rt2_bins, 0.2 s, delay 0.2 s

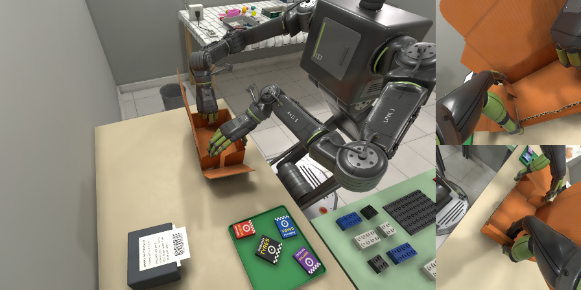R 476 -124 826, -2 -23 -97, 5 97 -23, 7, tips 17 37 122, 22 59 122, 6 58 121, -10 41 62, -21 39 57. L 479 72 853, 15 1 -99, -99 -3 -15, 96, tips 14 18 120, 21 -111 122, 4 -112 123, -12 -112 119, -28 -109 99. Base. Camera 683 554 1415, -23 -65 -73, -94 33 1

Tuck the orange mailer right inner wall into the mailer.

0 128 128 128 128 128 128 255 127 129 128 128 125 128 128 125 128 128 129 126 128 128 127 128 128 128 128 128 128 0 128 128 128 128 128 128 128 128 128 128 128 128 128 128 128 128 128 128
